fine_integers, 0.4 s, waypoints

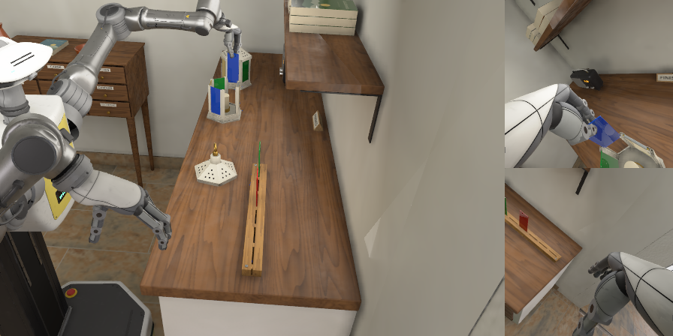R 405 -389 1178, 0 0 -100, 100 0 0, 104, tips 9 -10 133, 25 112 135, 7 113 135, -11 113 131. L 595 650 1148, 5 4 -100, -62 -78 -6, 0, tips 17 -43 134, 25 -58 135, 6 -57 135, -11 -47 61. Base. Camera 583 -923 1703, 6 82 -58, 100 -4 4
40483,-38913,117850,-22182,-22207,14,10370,876,-994,13308,2490,11222,13493,654,11267,13535,-1139,11306,13135,59473,64951,114788,-29116,10161,-459,0,1738,-4331,13375,2512,-5774,13506,649,-5732,13500,-1094,-4662,6054,0,0,0

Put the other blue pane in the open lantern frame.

40476,-38923,117848,-22192,-22208,4,10370,877,-993,13308,2491,11221,13493,655,11266,13535,-1140,11305,13136,59429,64974,110185,-29121,10162,-473,0,1338,-5826,12868,2354,-4934,13226,590,-5084,13118,-1093,-4669,6056,-5,-15,0
